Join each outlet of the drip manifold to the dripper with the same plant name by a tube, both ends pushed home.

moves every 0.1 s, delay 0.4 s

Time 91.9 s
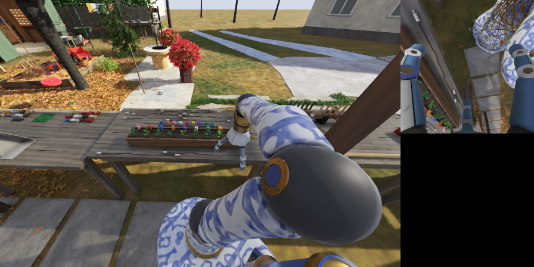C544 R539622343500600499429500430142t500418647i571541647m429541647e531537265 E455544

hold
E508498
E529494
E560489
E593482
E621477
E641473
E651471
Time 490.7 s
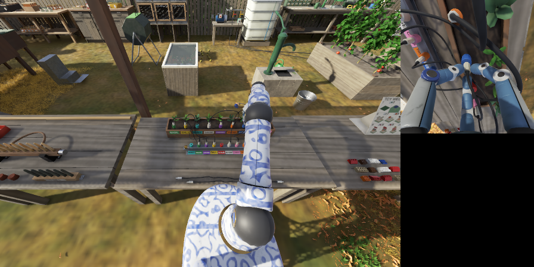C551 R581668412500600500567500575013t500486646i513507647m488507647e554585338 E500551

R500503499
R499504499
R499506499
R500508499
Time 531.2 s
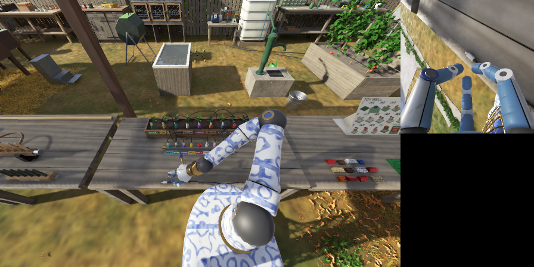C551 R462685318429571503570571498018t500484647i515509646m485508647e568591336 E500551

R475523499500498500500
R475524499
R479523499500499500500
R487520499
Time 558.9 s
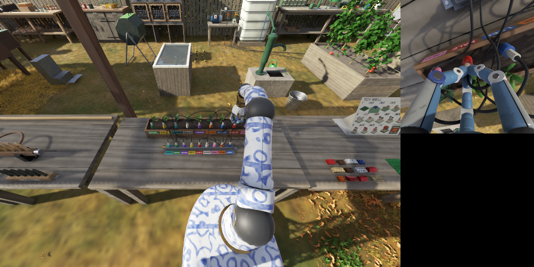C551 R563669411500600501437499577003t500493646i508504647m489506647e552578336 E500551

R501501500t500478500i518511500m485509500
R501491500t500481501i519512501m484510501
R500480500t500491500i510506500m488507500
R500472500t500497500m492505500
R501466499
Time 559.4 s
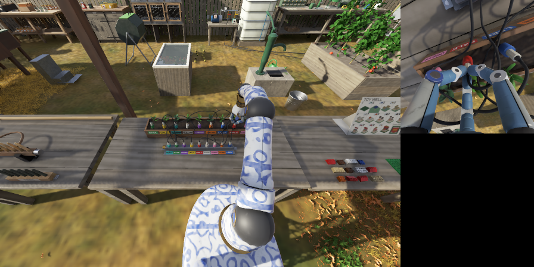C551 R563669411500600501437500577010t500487646i510505646m487507646e552578335 E500551

R506457493i499500500m499501500
R514453484m503498500
R525462471
R533473462m503498500
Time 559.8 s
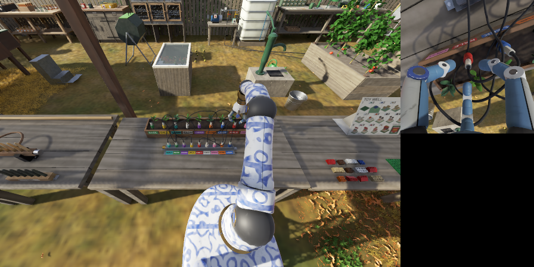C551 R564663411500600500437500577048t500469647i527515646m471517646e551575334 E500551

R537479457m502499500
R538481456
R539482456
R540483456
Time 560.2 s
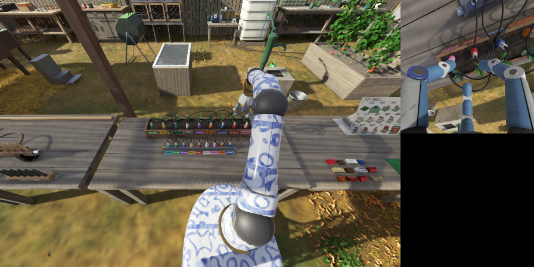C551 R570645404500600501437499577047t500469646i526515646m472517646e554563326 E500551

R539485456
R539485456
R539485456
R539486456
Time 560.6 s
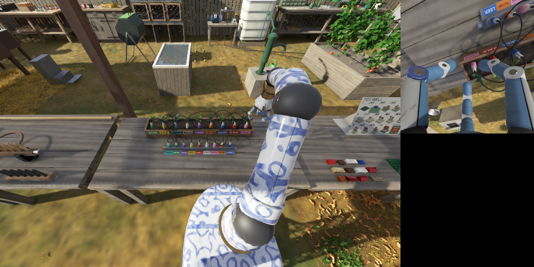C551 R586636386500600501437499577045t500469646i526515646m473516646e559550311 E500551

R539486456
R538486457
R530489466
R521492477
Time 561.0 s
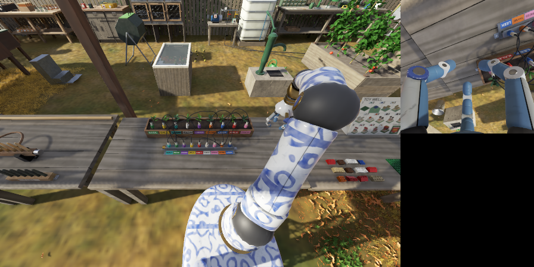C551 R602630367500600501437499577045t500469646i526515646m474515646e562543299 E500551

R510496489
hold
R500500500
hold
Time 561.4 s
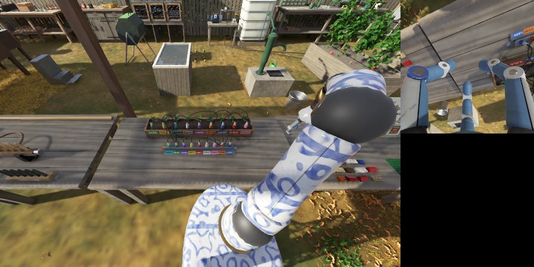C551 R618624349500600501437499577045t500469646i526515646m474515646e564540291 E500551

hold
hold
hold
hold
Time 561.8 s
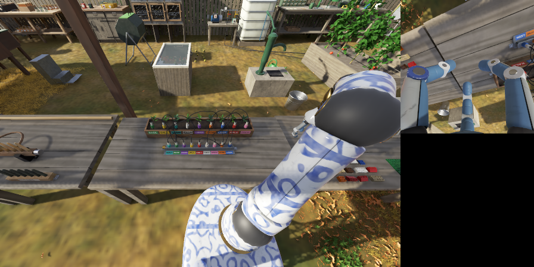C551 R620623346500600501437499577045t500469646i526515646m474515646e565540289 E500551

hold
hold
hold
hold
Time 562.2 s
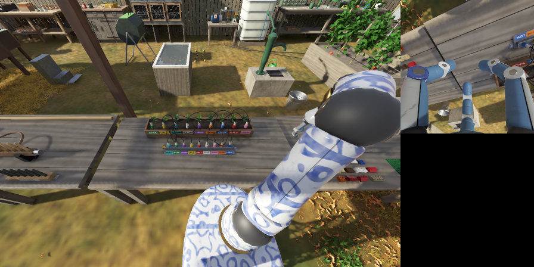C551 R620623346500600501437499577045t500469646i526515646m474515646e565540289 E500551

hold
hold
hold
hold
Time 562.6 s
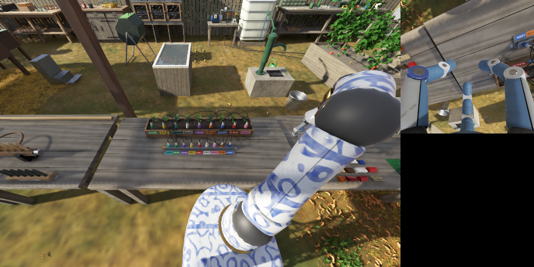C551 R620623346500600501437499577045t500469646i526515646m474515646e565540289 E500551

done
